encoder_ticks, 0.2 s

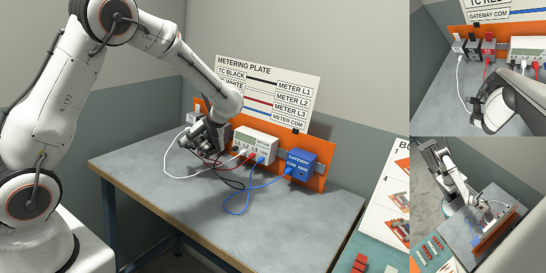R joints 10 24 103 26 61 -33, 609 81 108, -38 61 -70, 88 2 -47, 2, tips 25 50 154, 26 82 157, 9 64 89, -14 61 80, -31 59 73. Torso joints 513. Base. Camera -101 -543 596, 72 55 -42, 63 -77 8
2165,2323,3221,2339,2742,1668,2,25,50,154,26,82,157,9,64,89,-14,61,80,-31,59,73,513,0,0,2048

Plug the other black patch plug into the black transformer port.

2137,2330,3179,2236,2771,1835,0,26,62,149,28,70,151,9,64,89,-14,61,80,-30,59,73,513,0,0,2048
